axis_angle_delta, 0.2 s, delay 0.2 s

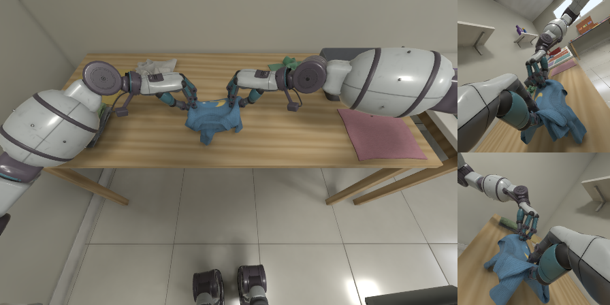R 660 -78 944, 21 40 -90, 40 80 45, 1, tips 20 43 154, 34 63 155, 7 66 156. L 665 80 941, 13 -41 -90, -28 86 -44, 0, tips 20 -46 154, 29 -66 156, 6 -66 156. Base. Head -6 60. Camera 200 -7 1383, 50 -5 -86, -11 -99 0

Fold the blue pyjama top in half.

right position: 0.6 4.3 1.2; rotation: -0.11 -0.81 0.58 0.1; gripper: 0.0; thumb: 0.4 3.1 -1.3; index: -0.5 -1.9 -0.9; middle: 0.0 -1.2 -0.6
left position: 0.5 4.3 1.1; rotation: -0.25 0.97 0.04 0.1; thumb: 0.5 -3.2 -1.3; index: -0.1 2.4 -1.0; middle: 0.1 1.2 -0.6
base: 0.0 0.0 0.0
